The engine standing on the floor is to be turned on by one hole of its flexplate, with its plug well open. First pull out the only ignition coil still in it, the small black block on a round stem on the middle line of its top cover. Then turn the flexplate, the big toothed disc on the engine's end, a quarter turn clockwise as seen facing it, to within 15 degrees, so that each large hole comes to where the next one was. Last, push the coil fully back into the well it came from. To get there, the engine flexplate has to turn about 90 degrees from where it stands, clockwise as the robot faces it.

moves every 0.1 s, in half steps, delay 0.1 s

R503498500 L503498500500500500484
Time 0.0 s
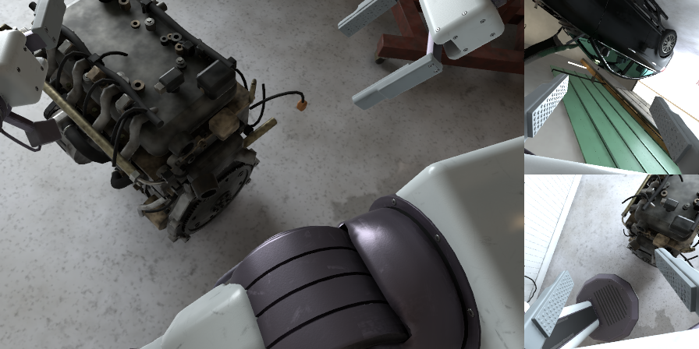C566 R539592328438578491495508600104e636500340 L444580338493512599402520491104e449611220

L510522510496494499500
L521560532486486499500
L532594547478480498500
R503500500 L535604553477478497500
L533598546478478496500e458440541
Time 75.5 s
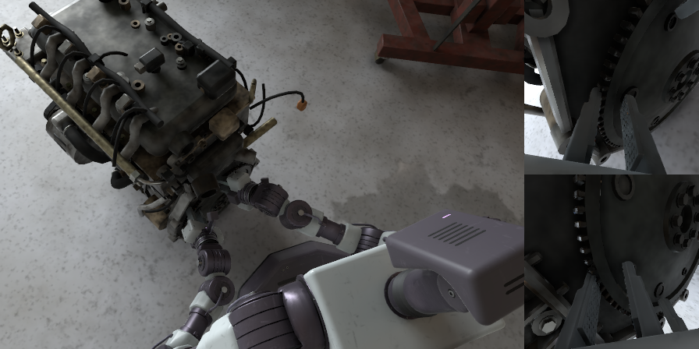C566 R492780363433560544535577447027e601751307 L475790345466552579578562492024e472738234

R514518544501508506500 L514486547505504504500
R514518544501508506500e500498503 L514486547505504504500
R514518544499508504500 L516486548505506504500
R514520544499508504500 L516488548504506505500
R514520544499508504500 L516488548504504505500
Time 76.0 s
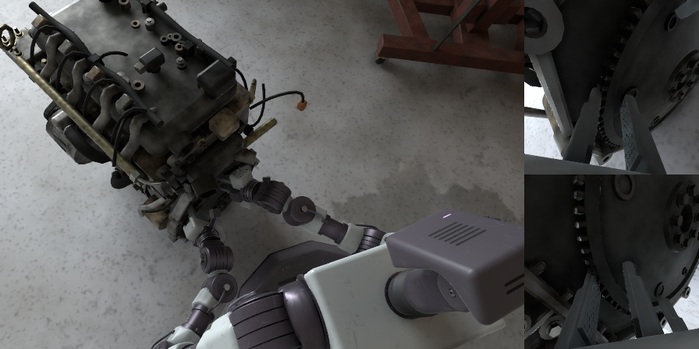C566 R493780364431560541532576444026e601751306 L476789346465553577576564490024e473738236

R514520544501508506500 L516488548504504505500
R514520544499508504500 L516488548504504505500
R514522544499508504500 L516490548504506505500
R514522544499508504500 L516490548504504505500
R514522544499508504500 L516490548504504505500
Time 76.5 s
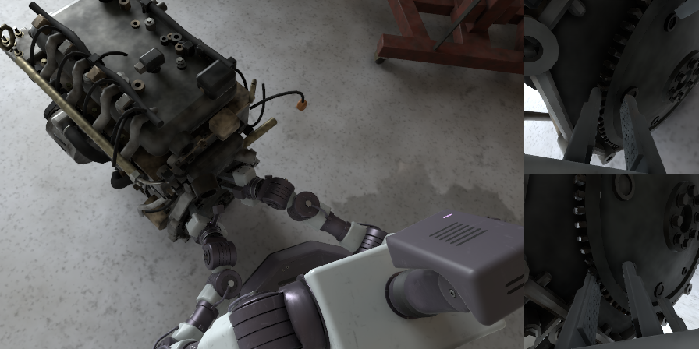C566 R495781366429558539529575441026e602752306 L477788347463555575573567487024e475740238

R500504503500500500500 L500502503500500500500
R498502499501500498500 L500504500501500498500
hold
R497504500 L499506504
R496504499 L499506502
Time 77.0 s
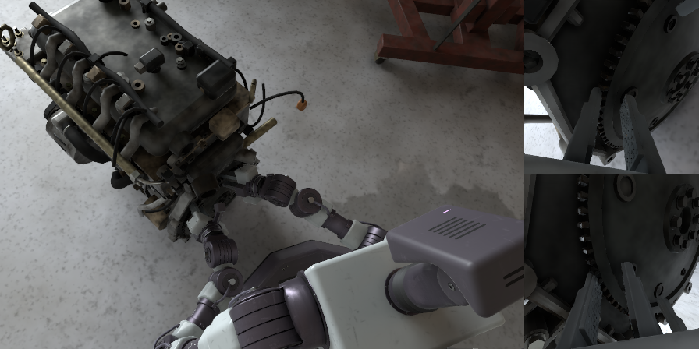C566 R496781366429559538529574440024e603752306 L477787347463556574573567486023e475740238

R494504498
R494508501507502498500 L499504504506500499500
R494512508513504493500 L499504514515502494500
R495516514513504493500 L501504521515504494500
R494520518507502498500 L502504524507502498500
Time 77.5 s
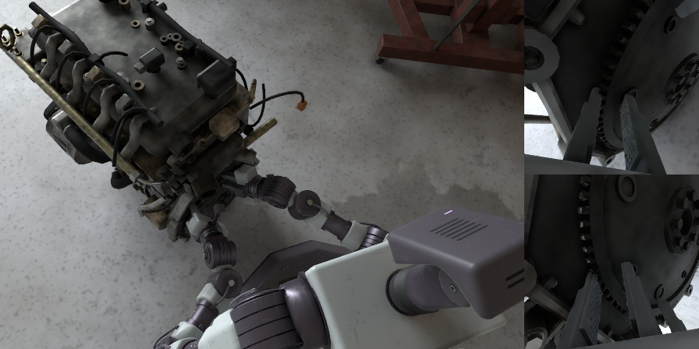C566 R496780367431559542530576442024e602751306 L477787347465552578575566489023e473738236

R495522519500500503500 L503502525499500504500
R498522522498500503500 L506500528497500508500
R499524524496500505500 L507500531497502508500
R499524527498502506500 L507498533498502506500
R501524528499504504500 L509498535498504506500
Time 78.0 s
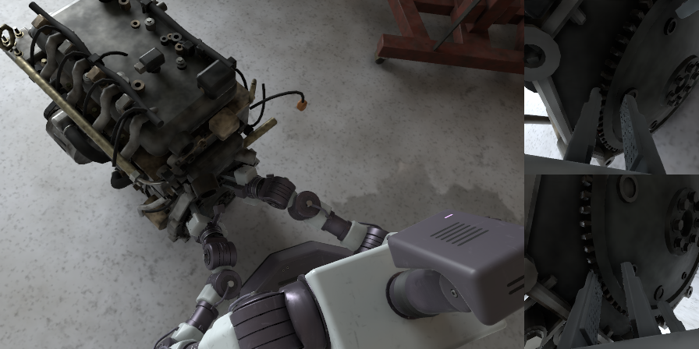C566 R496780367429559539530575441023e603751307 L477787347464554576574567488023e475740237

R502526530499504504500 L510496536
R505526532498504503500 L512496537501504506500
R504528534498506503500 L512496540
R506528535498506503500 L514494541502504504500
R507528536 L515494542504506505500
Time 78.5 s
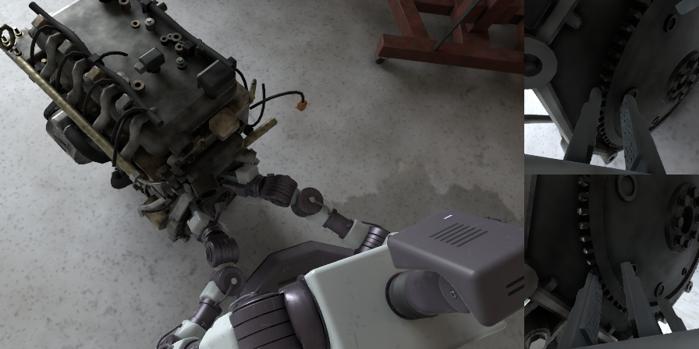C566 R496780367427557537528575440023e604752307 L477787347462556573572568486023e477742239

R509530537498508503500 L517494544504506505500
R509530537499508502500 L517494544505506504500
R499504502500500500500 L499504502500500500500
hold
hold
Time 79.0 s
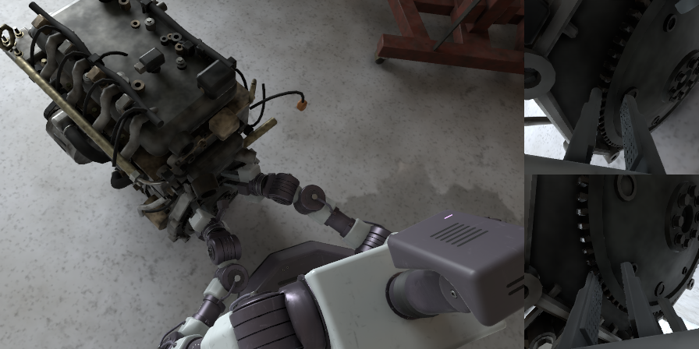C566 R496780367426557535527574438023e604752307 L478786348461557572571569484023e477742239

R498504503 L499506504
R497504500 L499506502
R496504499502500501511 L498506499500498500511
hold
hold
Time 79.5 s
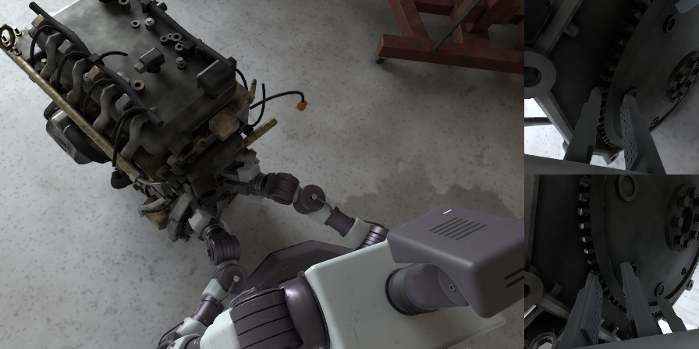C566 R496781367426557536527574438027e604752307 L478787348461557572571569484028e477742239

R500496500 L499496502
R502496501503502500500 L502496501503500500500
R508492499511506489500 L505492496513502493500
R516488495520508480500 L509490489524504486500
R512482481526506477500 L506492476528504481500
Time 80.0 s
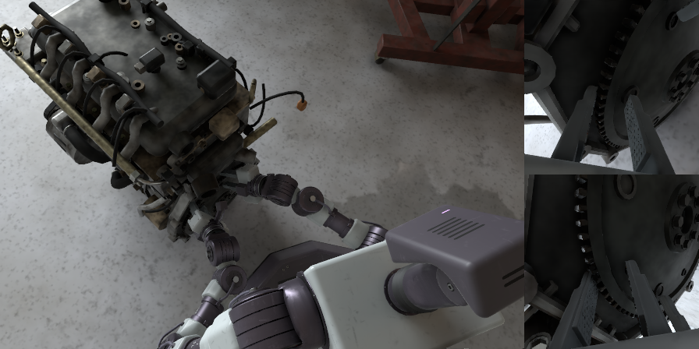C566 R496780367429558539529575441034e604752306 L477786347462555575573567487034e475740236

R502482471524504478500 L502500468526504480500
R483490469522502479500 L490514474524502478500
R472500478520500480500 L483526486523500480500
R472508494515500487500 L482524504515500487500
R480512502 L489516511
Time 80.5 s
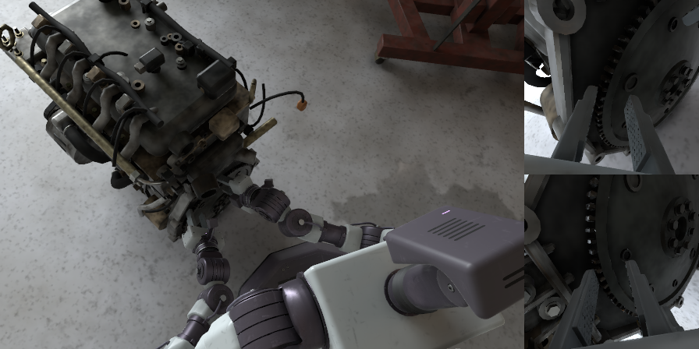C566 R494779361440561552542579455034e599750309 L476789342472544585583556499034e470735229

R489510507 L495506514
R494506505 L498504509
R498500503500500500500
hold
hold
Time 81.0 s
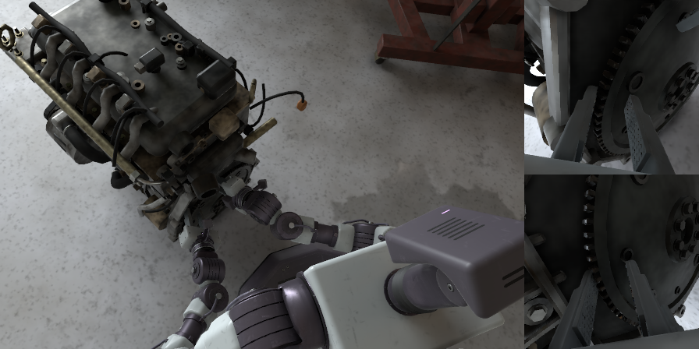C566 R492780363441561553543579456034e597749310 L475791345473543586584555499034e470735231

hold
R500500500500500500466 L500500503500500500466
hold
R497500500
hold
hold
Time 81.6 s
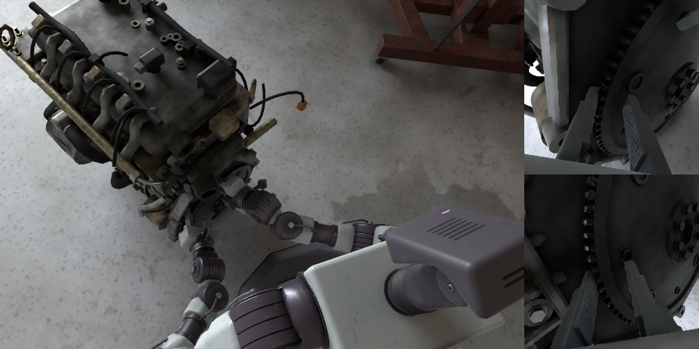C566 R492780363442562553543579456031e597749310 L475791345473543586584555499029e470735231

hold
hold
R497504508501500506500 L500500510499498504500
R495510514498500509500 L499500517497498508500
R495512519494502511500 L500500523495498509500
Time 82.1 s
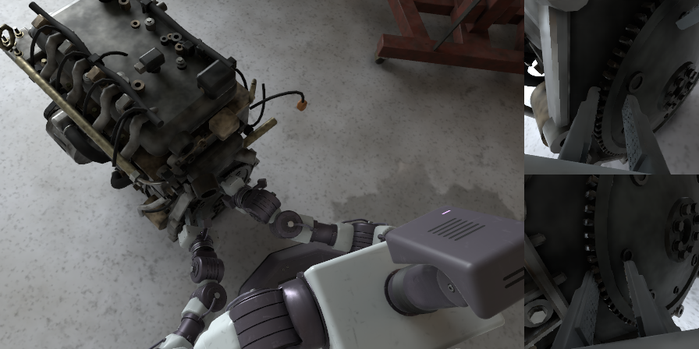C566 R492780363442563552544578455030e597749310 L475791345474544586584555498028e470735231

R498514522493502512500 L502498524495498509500
R500514523493502512500 L503496525497500508500
R504516528494502511500 L505494529497500508500
R505516532494504511500 L507492531499500507500
R507518533495504509500 L507490533501500506500
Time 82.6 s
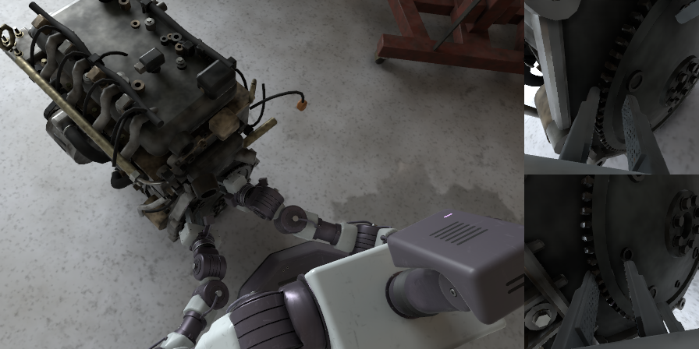C566 R492780363437562547540577451030e599750309 L474791345471549582581559494027e470736232

R509518535497506508500 L509490535502500504500
R511518539499506507500 L510488536502500504500
R512520540499508507500 L512486537505500504500
R514520541501508506500 L511486539506500502500
R515520542499508504500 L512486540507500501500
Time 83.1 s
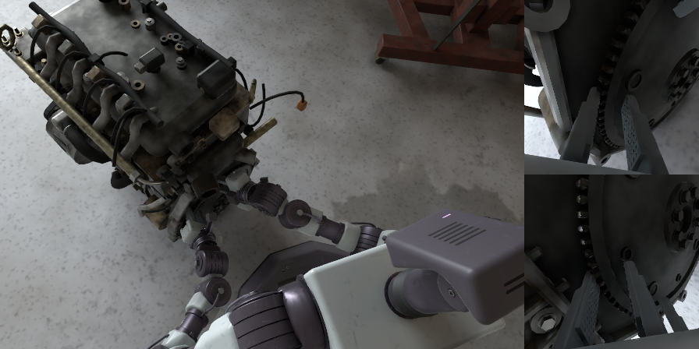C566 R492780363434561543536577447030e600751307 L475791345468552580578562491026e471736233

R515522542 L514484541507500501500
R517522544500508503500 L514484541507500501500
R516524545 L514484541509500502500
R516524545502508504500 L515484542507500501500
R514524541504508505500 L515484542507500501500
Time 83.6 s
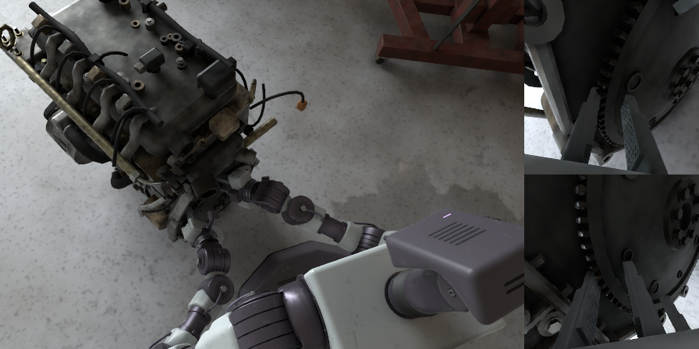C566 R493780364432561541534576445027e601751307 L475790345467553578576564489025e471737234

R515526542500508503500 L514488541509500502500
R515526542502508501500 L515488542508502503500
R516528545502508501500 L515486542
R516528545502508501500 L517486544506504502500
R516528545500508503500 L515488542505504504500
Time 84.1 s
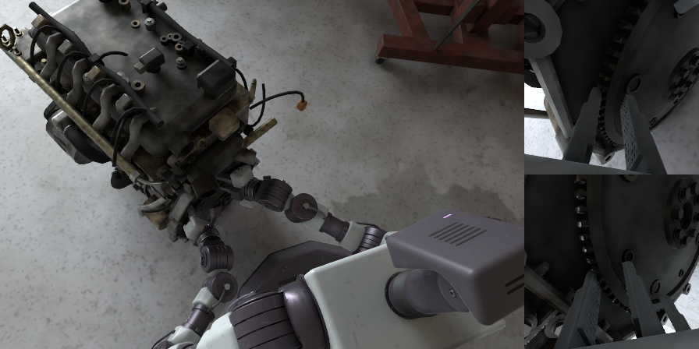C566 R494780364430559540531576443027e602751307 L476789346465554576575565489024e473739236

L515488542505504504500
R514528544500508500500 L515490542505504504500
R516530545500508500500 L515490542
R516530545499508502500 L515490542505504504500
R514530544 L515490542505504504500
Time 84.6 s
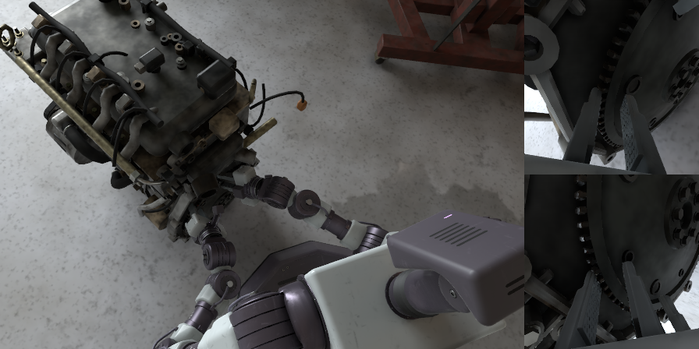C566 R494780365428559537529574440026e603751307 L476788347463555575573567487024e475740237

R514530544502508501500 L515490542505504504500
R514530544502508501500 L515492542505504504500
R514532544500508500500 L517492544503504502500
R515532542500508500500 L515492542503504502500
R515532542500508500500 L515492542
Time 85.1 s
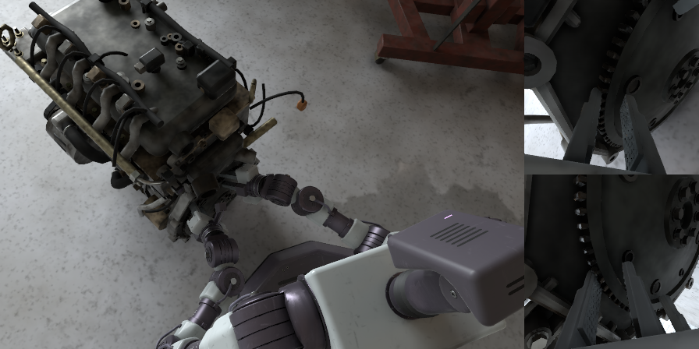C566 R495780366426557536527573438026e603751307 L477787347462556573571568484024e476741239

R514532541500508500500 L515494542505504504500e509512530
R514532541500508500500 L515494542505504504500
R514532541500508500500 L515494542505504504500
R514534541500508500500 L515494542505504504500
R514534541500508500500 L515496542503504502500
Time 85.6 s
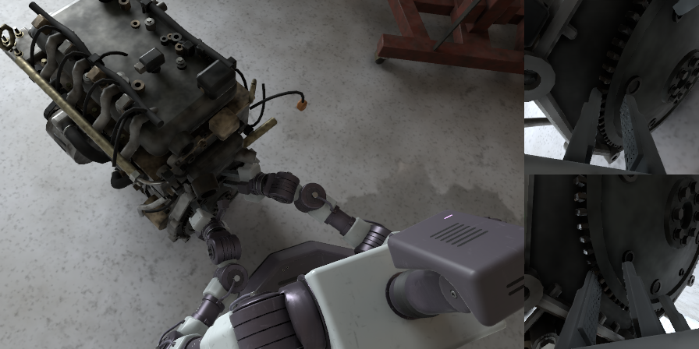C566 R496780367425556534525572435026e604752308 L478786348460557572569570483023e478743241

R514534541500508500500 L515496542503504502500
R514534541 L515496542503504502500
hold
R511534539504508498500
L512500540507504501500
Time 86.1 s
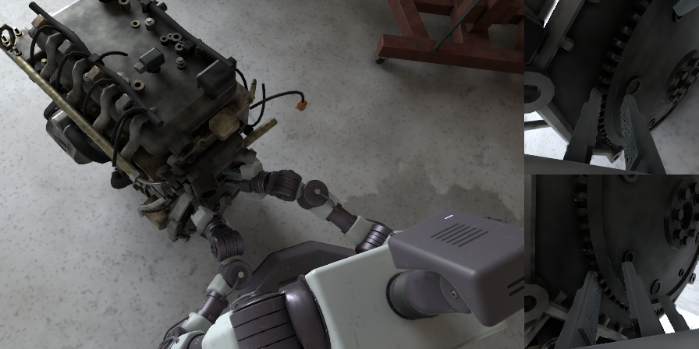C566 R497781368423555533524571434026e605752308 L479785349459558570568571481023e479744243

hold
hold
R507532536
R507528531508508493500 L510502533511504496500
R504522521515508487500e492500491 L507502523516504492500
R500516513520508480500 L503504512521502486500
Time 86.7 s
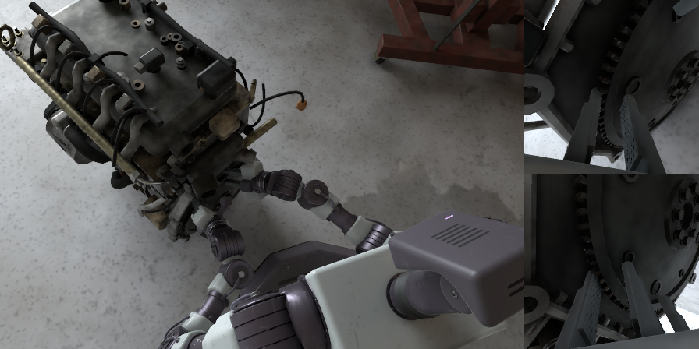C566 R497781368424556534524572435026e604752308 L479785349460557571568571481023e478743242

R496508502523506480500 L499506502524500483500
R494504495519502485510 L497508498518500484511
R494504495512500491509
R495500494 L497510498
R496496495 L498502496
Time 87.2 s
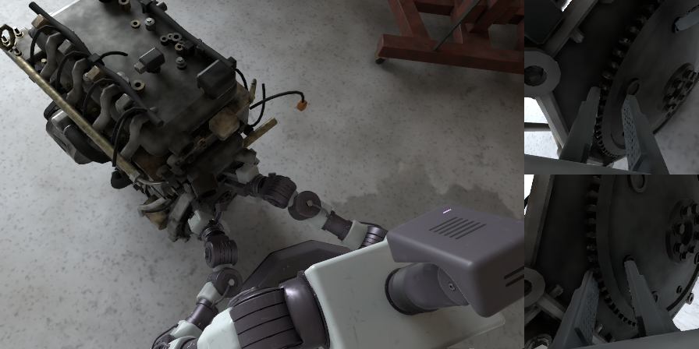C566 R497782369433560543531576442034e603752307 L479786349466552578574566488034e474739238

R501494493 L502496491
R509492492 L505490486
R529478482 L515480471
R553462465503500500500 L530468445503500500500
R570460443505500496500 L547470423505500496500
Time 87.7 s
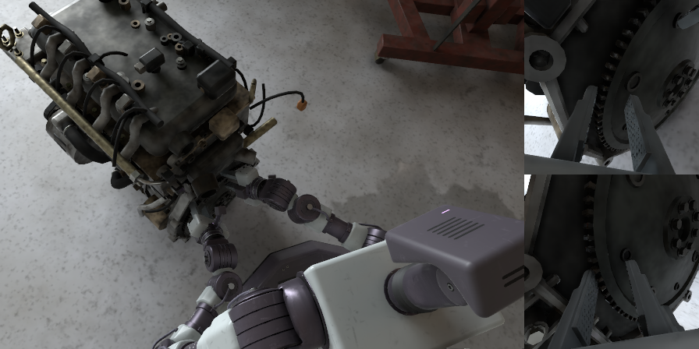C566 R500779365432560543531576443034e608753304 L480784345466552578574566489034e475738232

R573472425508500493500 L559484414508500493500
R574486418509500492500e567510453 L565502414509498492500e538492431
R577494421510500490500e562506447 L568510413512498491500
R588496439509500492500e570502453 L555508429511500493500
R602498470e592494476 L532504459505500496500
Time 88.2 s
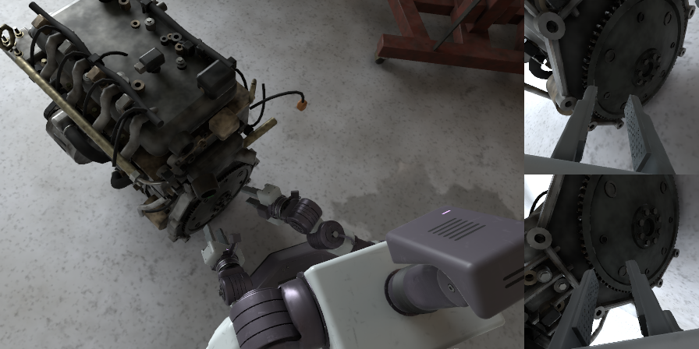C566 R517773348435560547535578448034e624755293 L494782324469548582578562494034e483736216

R611500498e617484502
R615502511e631472524
R616502514e636460537
R615500516e637448546
R613500514e634434546
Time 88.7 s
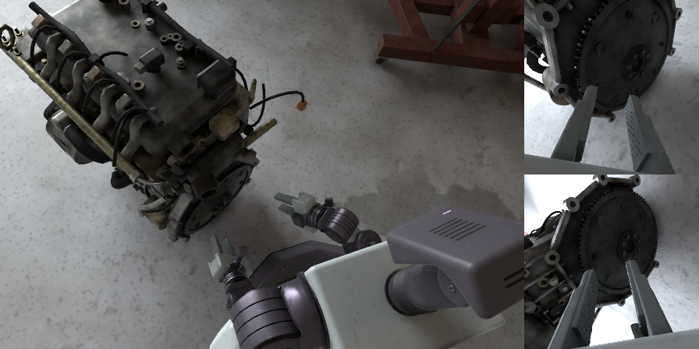C566 R543773348437561548536578450034e654748298 L496782321469548582579561494034e483736215

R611500513e628422544
R591500513e601428533
R551500506e554458519
hold
hold
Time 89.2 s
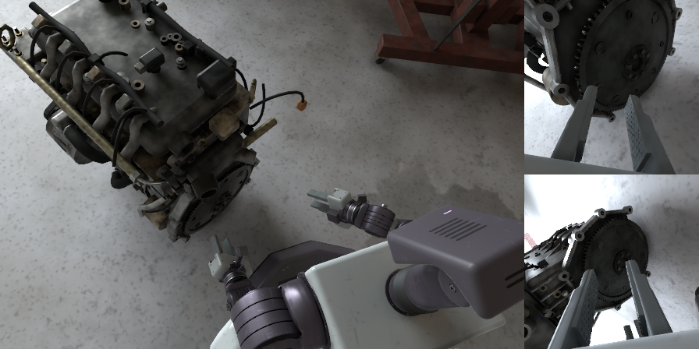C566 R563773350436561548536578449034e674735304 L496782321469548582579561494034e483736215

hold
R500498500 L500498500
R500496500 L500496500
R500490500e500490500 L500490500e500488500
R500482500e498482499 L500482500e500480500
R500472500e498472499 L500474500e500470500
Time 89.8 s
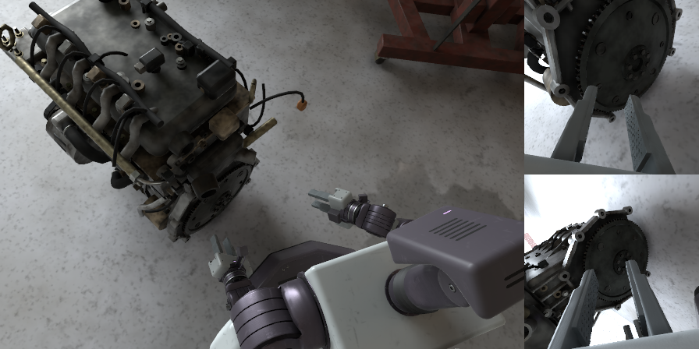C566 R563772350436561548536578449034e674734304 L496781322469548582579561494034e483734215

R500466500e498468499 L500466500e500466500
R500460500e500460500 L500458500e500458500
R500454500e500454500 L501452498e500454500
R501446498e500450503 L501446498e498450499
R501438498e500452503 L501440498e500450497
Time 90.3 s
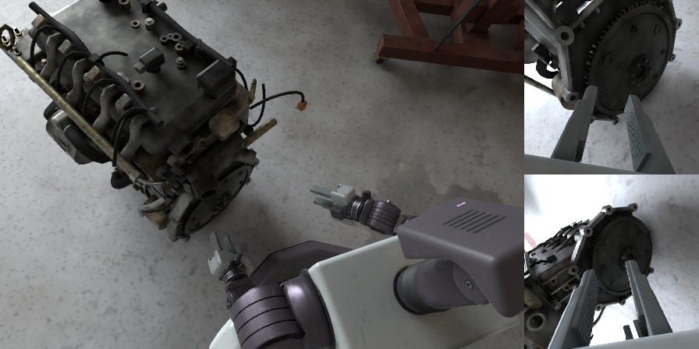C566 R563763350436561548536578449034e674724304 L496772321469548582579561494034e483724215

R500444500e500452503 L500444500e500452497
R500448500e499454502 L498448499e500452497
R500454500e499454502 L500454500e500454500
R500452500e500454500 L500452500e500454500
R500456500e498454499 L500456500e500454500
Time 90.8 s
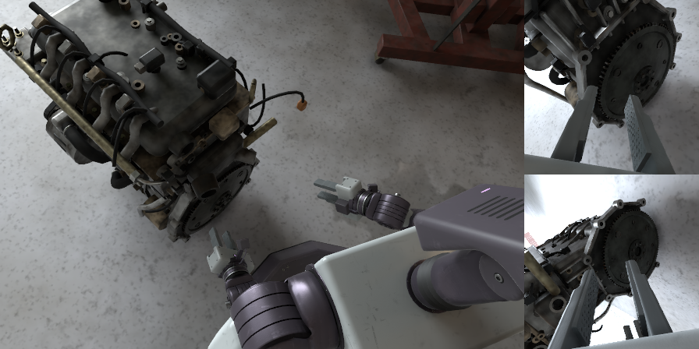C566 R563750350436561548536578449034e674713305 L496759321469548582579561494034e483713214

R500454500e498454499 L500454500e500452500
R500452497e500454500 L501454498e500452500
R501450498e500452500 L501452498e500452500
R501452498e500454500 L500452500e500452500
R500454500e500454500 L500452500e500452500
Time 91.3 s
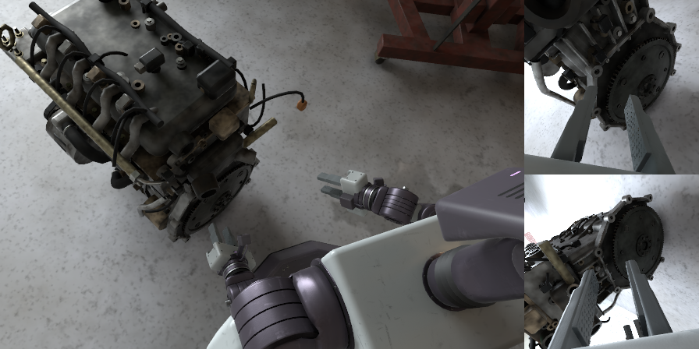C566 R563739350437561548536578449034e674701304 L496748321469548582579561494034e483702214

R500454500e500454500 L500452500e500452500
R500452500e499454502 L501452498e500454500
R500450500e500454500 L500452500e500454500
R500452500e500454500 L500452500e500452500
R501454498e498452499 L500454500e500452500
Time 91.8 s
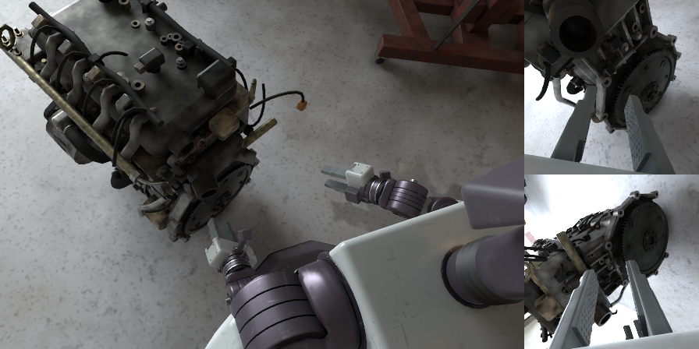C566 R563727350437561548536578449034e674690305 L496737322469548582579561494034e483691214

R501452498e500452500 L501452498e500452500
R501450498e500452500 L501452498e500452500
R500452500e499454502 L500452500e500452500
R500456500e498454499 L498456499e500454500
R500454500e499454502 L498452499e498452499
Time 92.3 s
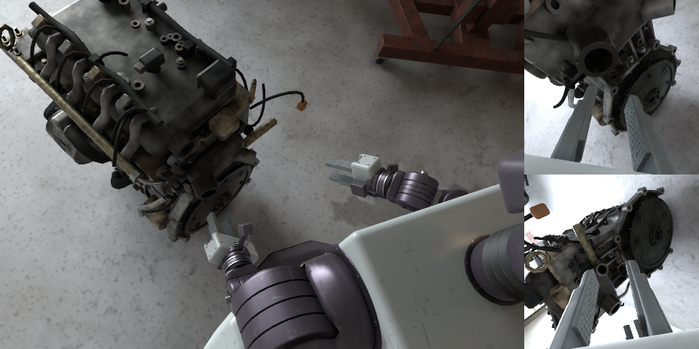C566 R563716350437561548536578449034e674679305 L496726322469548582579561494034e483680214

R501452498e500454500 L501452498e500452500
R501450498e499454502 L501450498e500452500
R500454497e498456499 L500454500e500454500
R498454499e498454499 L500454500e500454500
R500450500e499452502 L500450500e500452500
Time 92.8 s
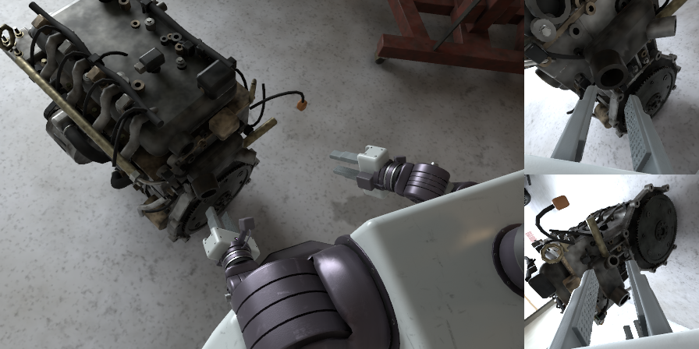C566 R563705350437561548536578449034e674668304 L496714322469548582579561494034e483668214

R500450500e500452500 L501450498e500452500
R501452498e500452500 L501452498e500452500
R501450498e500452500 L501452498e500452500
R501450498e500452500 L500450500e500452500
R500452500e500454500 L500452500e500452500
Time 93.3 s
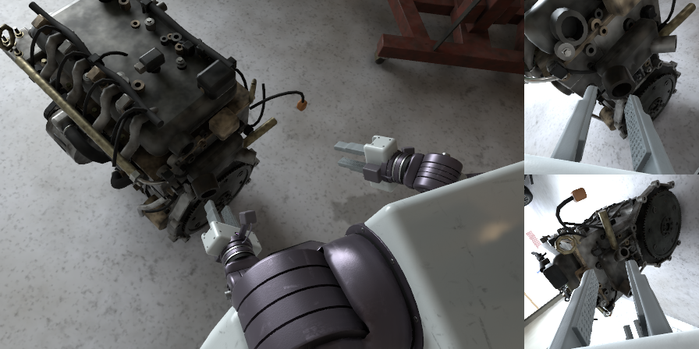C566 R563694350437561548536578449034e674656305 L496703321469548582579561494034e483657214

R500454500e498454499 L500452500e500452500
R500452500e499452502 L501452498e500452500
R501454498e500452500 L501454498e500452500
R501458498e498454499 L501460498e499452502
R501466498e498458496 L500466500e499456502
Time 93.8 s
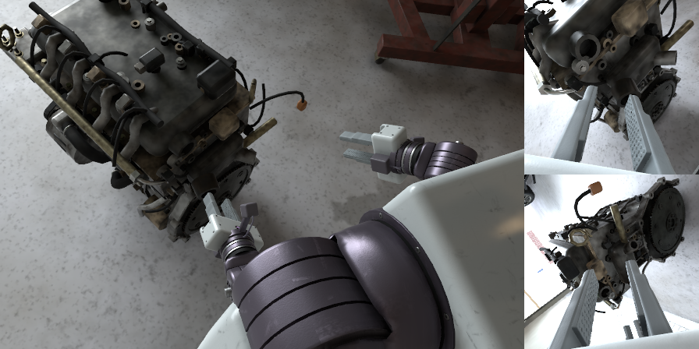C566 R563683350436561548536578449034e674645304 L496692321469548582579561494034e483646214

R498474499e497468498 L498474499e499466502
R498482499e498480499 L498482499e500478500
hold
R501494498 L501494498
hold
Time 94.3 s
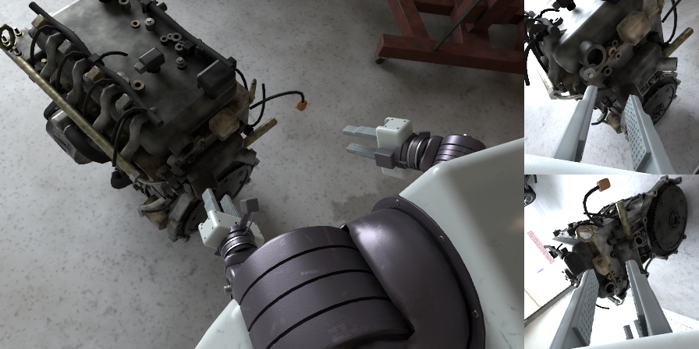C566 R563678350436561548536578449034e674641304 L496688321469548582579561494034e483641215

hold
hold
L519478482500500500540
L537460465500500500540
L551446451501500498540
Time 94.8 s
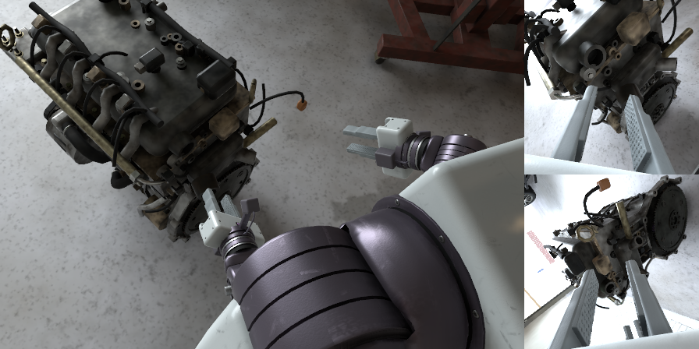C566 R563678350437561548536578449034e674640304 L498685320469548582579561494040e486640212

L552446449502500501536
L551446451
L548450454
L532464469
hold
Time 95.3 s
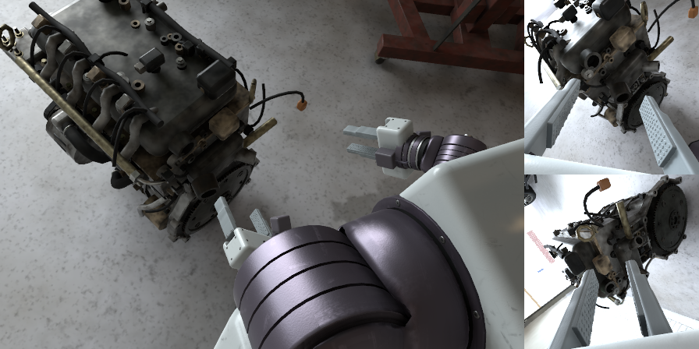C566 R563678350436560548536578450034e674640304 L510673308469548582579561494080e498637200

hold
hold
hold
hold
L505498504500500497500
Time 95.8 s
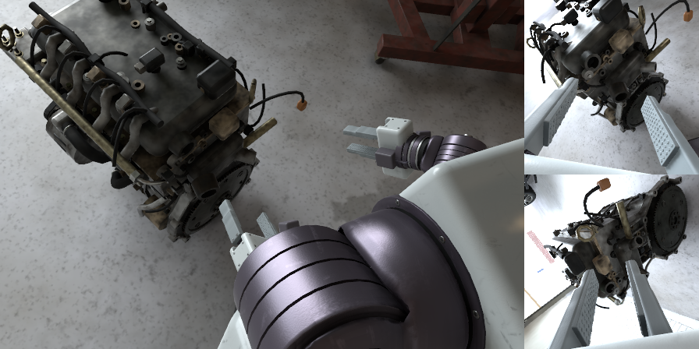C566 R563678350436560548536578450034e674640304 L511672308469547583579561494080e498637200

L511498511502502494500e493508512
L520496520505506491500e488510519
L529496528506510489500e483514525
L539492538507512485500e484518531
L550490544509514482500e482520539
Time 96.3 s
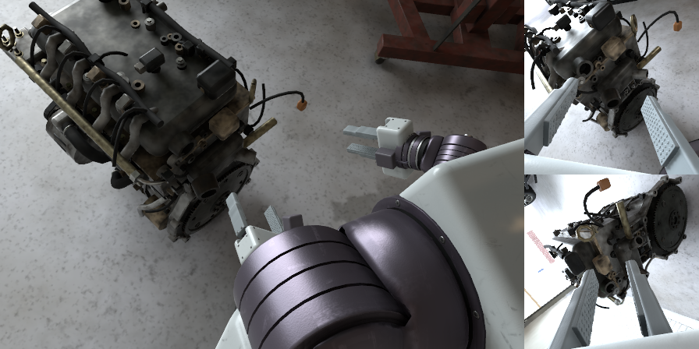C566 R563678350436561548536578449034e674641304 L516672313477547585583555492080e496640204

L557486547509516479500e477522546
L566486549507520478500e472522552
L573482552507524475500e468524561
L579480551506526476500e463522567
L583480547503528477500e461522573
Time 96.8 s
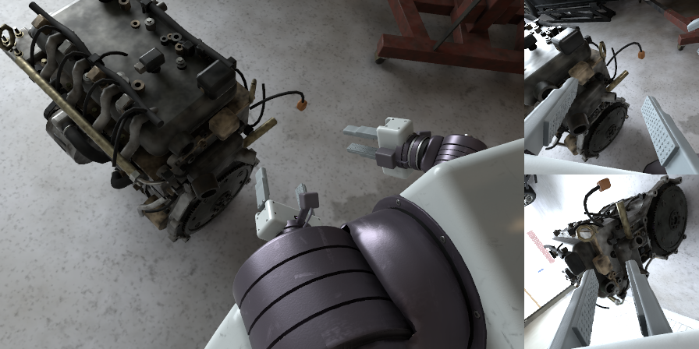C566 R563678350436561548536578449034e674640304 L532668325500544590590540481080e490646217

L586480542502532478500e456516580
L585482534499534479500e451512586
L583486527496534482500e449506592
L578490517493534487500e447500598
L571498510488536493500e445490604
